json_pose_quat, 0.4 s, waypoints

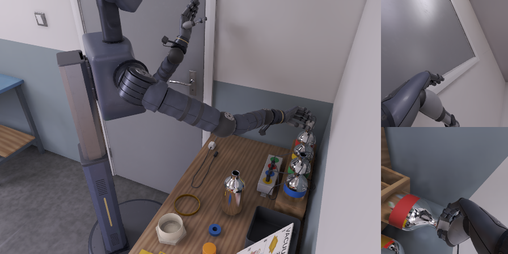R 819 -291 239, 67 -69 -27, 73 69 6, 27, tips 14 27 124, 22 68 125, 4 70 125, -12 62 121, -28 64 110. L 450 109 694, 69 -35 64, -2 -88 -47, 96, tips 15 12 123, 21 -106 124, 4 -106 125, -13 -107 122, -28 -104 102. Base. Camera -112 -1081 987, 33 75 -57, 92 -40 0
{"right": {"position": [0.819, -0.291, 0.239], "rotation": [0.562, 0.331, 0.726, -0.218], "gripper": 0.027, "thumb": [0.014, 0.027, 0.124], "index": [0.022, 0.068, 0.125], "middle": [0.004, 0.070, 0.125], "ring": [-0.012, 0.062, 0.121], "little": [-0.028, 0.064, 0.110]}, "left": {"position": [0.450, 0.109, 0.694], "rotation": [0.082, -0.360, 0.226, -0.901], "gripper": 0.096, "thumb": [0.015, 0.012, 0.123], "index": [0.021, -0.106, 0.124], "middle": [0.004, -0.106, 0.125], "ring": [-0.013, -0.107, 0.122], "little": [-0.028, -0.104, 0.102]}, "base": [0.000, 0.000, 0.000]}

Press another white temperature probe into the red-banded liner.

{"right": {"position": [0.817, -0.294, 0.221], "rotation": [0.561, 0.331, 0.727, -0.218], "gripper": 0.007, "thumb": [0.020, 0.072, 0.100], "index": [0.020, 0.037, 0.113], "middle": [0.005, 0.052, 0.118]}}
